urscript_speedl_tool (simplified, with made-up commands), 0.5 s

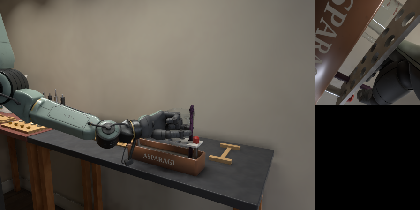R 100 225 738, 97 2 -25, 25 -14 96, 10, tips 19 35 149, 21 76 151, 8 52 85, -13 49 78. Base. Camera 354, 0 18 98, 100 0 0

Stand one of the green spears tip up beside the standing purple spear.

speedl(in_tool([-0.009, 0.003, -0.086, 0.07, 0.01, 0.11]), a=5)
rq_move(246)
set_thumb([0.000, 0.005, 0.000])
set_index([-0.001, -0.005, -0.001])
set_middle([-0.002, 0.000, 0.007])
set_ring([0.000, 0.000, 0.000])
set_base([0.000, 0.000, 0.000])
